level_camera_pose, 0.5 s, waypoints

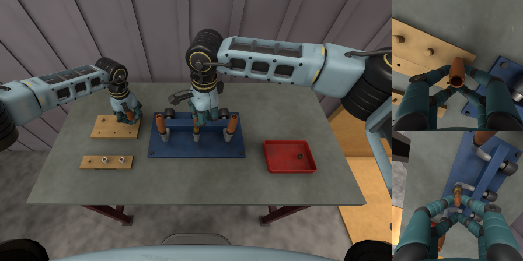R 19 451 339, 0 100 0, -39 0 92, 5, tips 19 -10 129, 19 11 131, -19 6 128, -19 -4 128. L -250 581 435, -3 100 -1, 92 3 39, 16, tips 19 16 130, 19 -16 130, -19 -5 128, -19 5 128. Base. Head 0 57. Camera 633, 0 84 55, 100 0 0
R505613335500600500461500592005t500500500i500500500m500500500r500500500 L438645359497600499592503539016t500500500i500500500m500500500r500500500 B500500500 E500500

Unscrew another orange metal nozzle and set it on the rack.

R503612337500600499417501555000t500527483i500459467m500466472r500534471 L438645359497600499592503539000t500472484i501544465m500534471r500466471
